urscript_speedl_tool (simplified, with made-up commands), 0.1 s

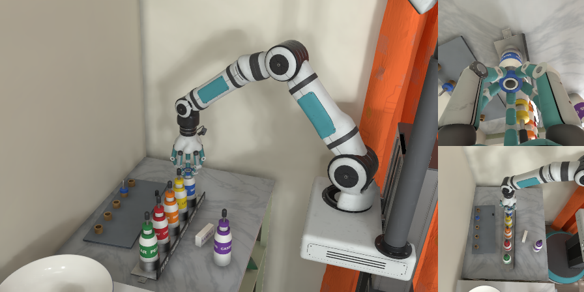R -83 841 1409, 0 100 1, 6 1 -100, 33, tips 0 -25 146, 24 -8 146, 15 20 146, -14 19 146, -24 -8 146. Base. Camera 995, 2 46 89, 100 -4 0

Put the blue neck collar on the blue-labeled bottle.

speedl(in_tool([0.002, -0.003, 0.022, 0.00, 0.00, 0.00]), a=5)
rq_move(225)
set_thumb([0.000, 0.000, 0.000])
set_index([0.000, 0.000, 0.000])
set_middle([0.000, 0.000, 0.000])
set_ring([0.000, 0.000, 0.000])
set_little([0.000, 0.000, 0.000])
set_base([0.000, 0.000, 0.00])
